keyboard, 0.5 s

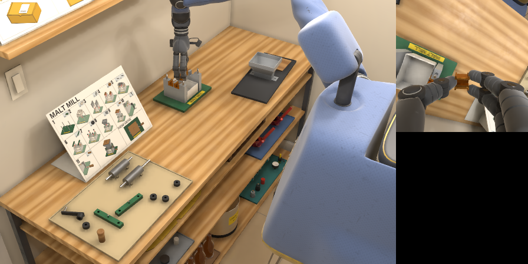R -60 1095 1767, 2 98 -19, -19 -18 -97, 20, tips 0 -21 176, 15 21 178, -15 21 178. Base. Camera 1297, 0 63 78, 100 -1 0

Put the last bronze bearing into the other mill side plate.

> d33 f16 w136 k3 e17 l4 x15
